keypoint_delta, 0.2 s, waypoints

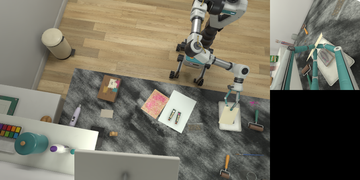R 695 1335 264, -12 54 -83, 8 84 54, 4, tips 0 -6 199, 7 5 200, -8 5 200. Base. Camera 1484, -1 96 30, 100 1 0

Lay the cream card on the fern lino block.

R508505497500504503499496498t500502499i498498499m502498499 B500500500
